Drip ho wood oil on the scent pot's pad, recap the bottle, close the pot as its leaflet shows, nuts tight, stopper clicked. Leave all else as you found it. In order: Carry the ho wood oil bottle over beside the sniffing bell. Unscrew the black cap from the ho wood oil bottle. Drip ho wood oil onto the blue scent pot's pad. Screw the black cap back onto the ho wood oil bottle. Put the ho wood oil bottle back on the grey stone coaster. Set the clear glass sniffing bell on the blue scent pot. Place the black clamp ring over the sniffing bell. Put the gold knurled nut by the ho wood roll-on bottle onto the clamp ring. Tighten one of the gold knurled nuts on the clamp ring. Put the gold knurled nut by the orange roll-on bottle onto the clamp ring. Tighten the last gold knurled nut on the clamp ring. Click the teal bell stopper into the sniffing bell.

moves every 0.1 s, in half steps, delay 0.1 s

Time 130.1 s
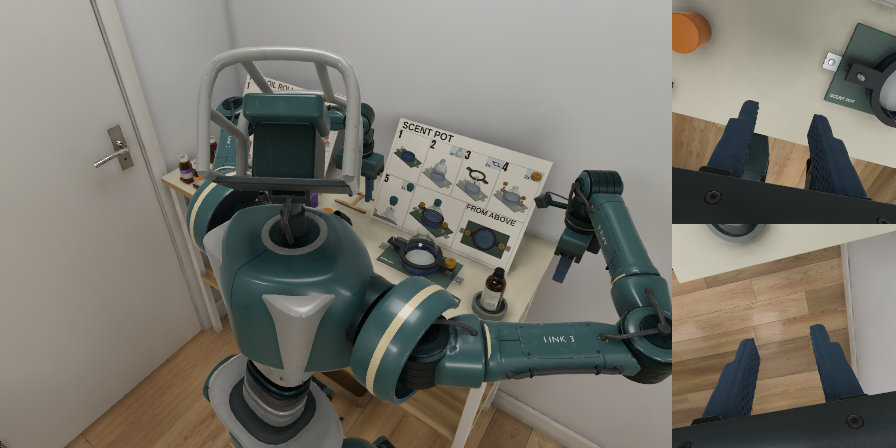C539 R614670419500600500560500580040e602630346 L508671490501600500586499450039e436621504

L394510562500448502500e394524473
L394512562500448502500e399520465
L394512562498446502500
L394514562498448502500
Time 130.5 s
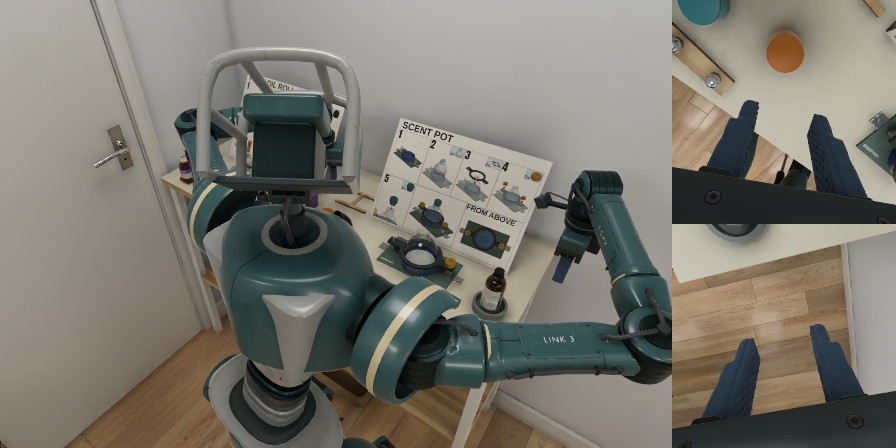C539 R614670419500600500560500580040e602630346 L485673504501600500599499489039e411626498

L394518564500448502500
L396518562500448502500
L396518562500448502500
L396522562500446502500
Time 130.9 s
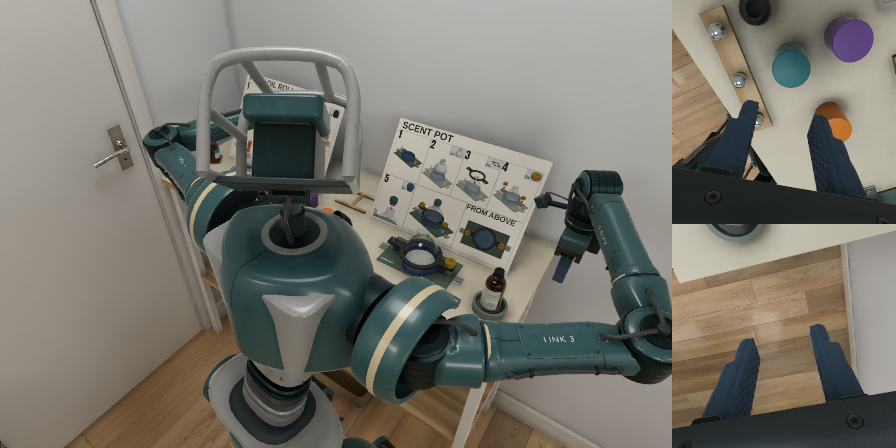C539 R614670419500600500560500580040e602630346 L461676519501600499595499530039e394632488

L396524562500446502500
L398526561500448502500
L396528562500448502500
L396530562502446502500
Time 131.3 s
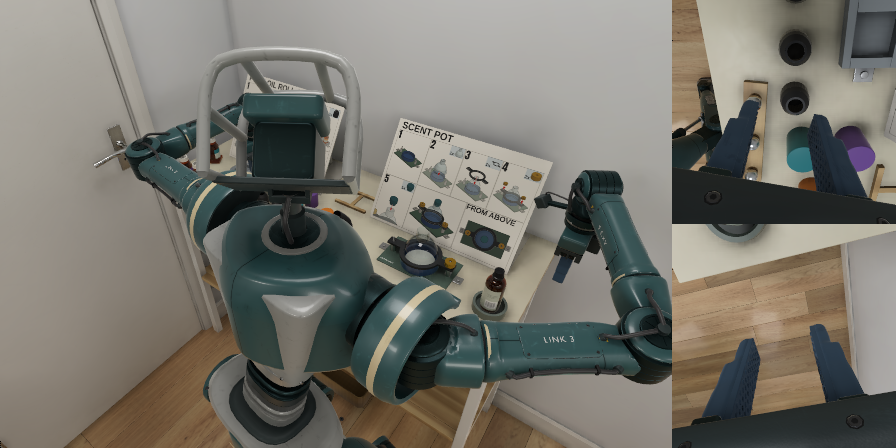C539 R614670419500600500560500580040e602630346 L439682533501600499575500566039e385635480

L398534559502448502500e493508488
L400538559500448500500e500506498
L402540559500448500500e506500506
L408544557502448502500e513496515
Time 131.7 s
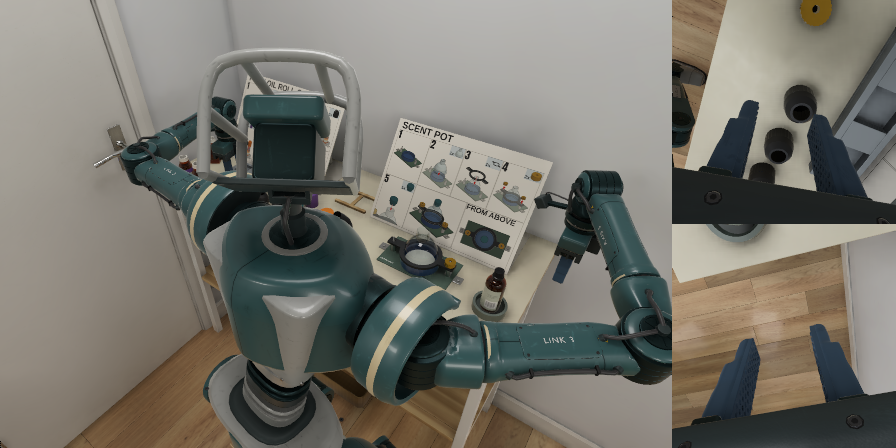C539 R614670419500600500560500580040e602630346 L416690547502600499543500590039e383636478

L415546552502452502500e520498521
L444530534502468502500
L483510513
hold
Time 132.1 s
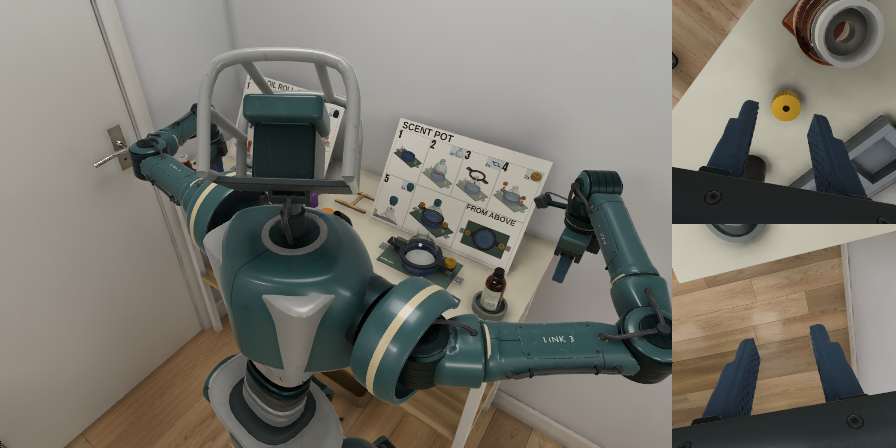C539 R613670419500600500560500580040e602630346 L401698556501600500514500599039e386636481

hold
L502500502
hold
L504508500
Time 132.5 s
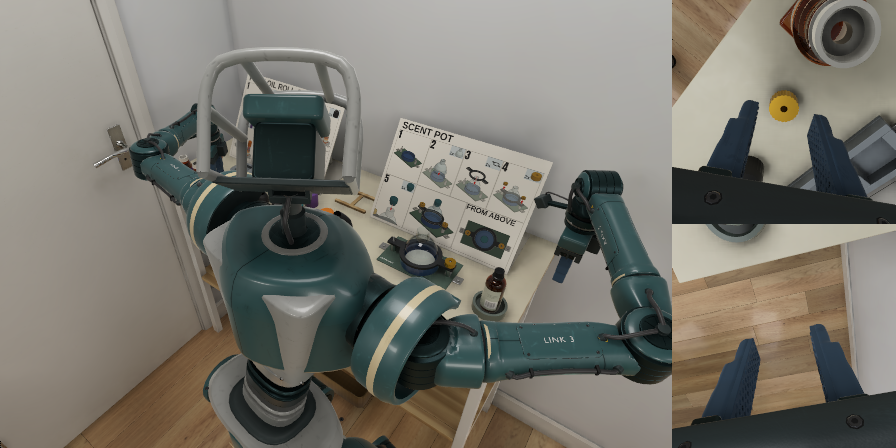C539 R614670419500600500560500580040e602630346 L401698556501600500515500599039e386635481

L510530501
L512544503
L506540502
L502532500
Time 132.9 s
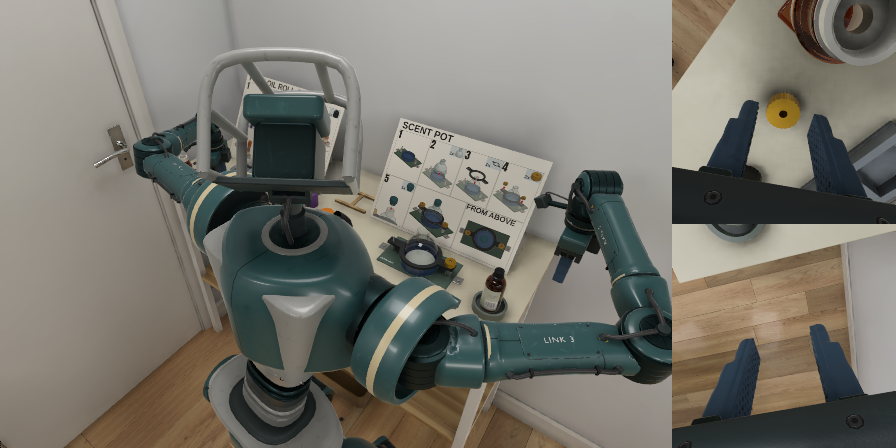C539 R614670419500600500560500580040e602630346 L403704556501600500515500599039e387635483

L500522500
L500512500
L500506500
hold
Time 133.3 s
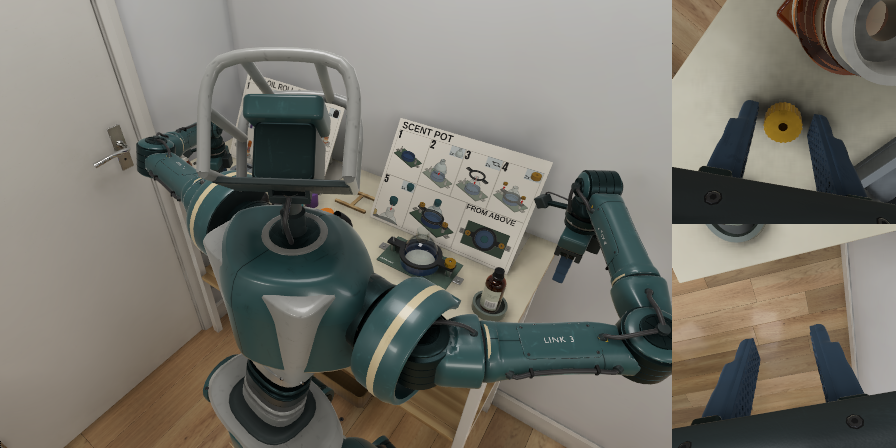C539 R614670419500600500560500580040e602630346 L403709556501600500515500599039e388636484

hold
L500500500500500500477
hold
hold
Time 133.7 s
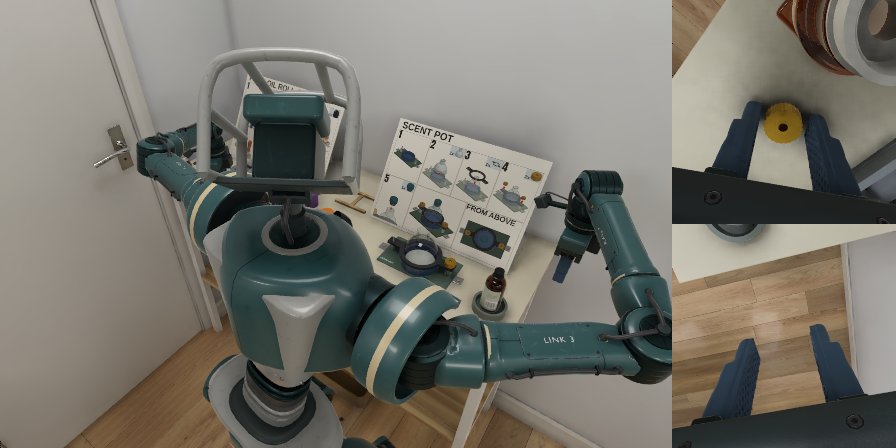C539 R614670419500600500560500580040e602630346 L403709556501600500515500599031e388636484

hold
hold
hold
hold
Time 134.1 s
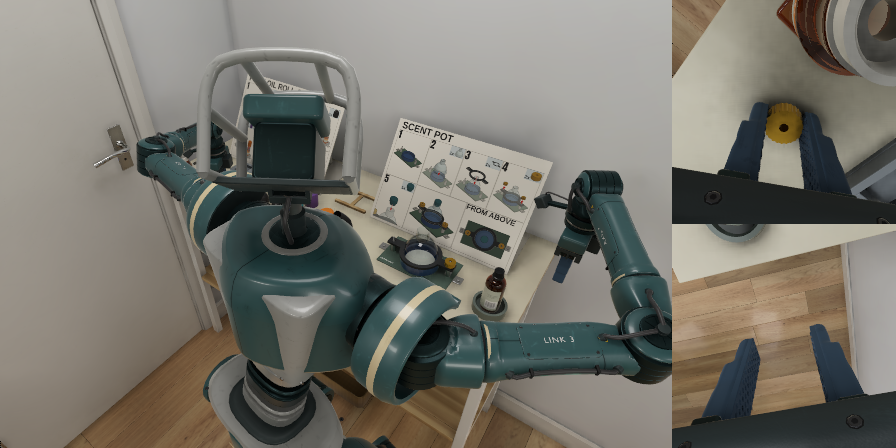C539 R614670419500600500560500580040e602630346 L403709556501600500515500599025e388636484

hold
L508462495500490500500
L523426488498478500500
L556426470498464500500
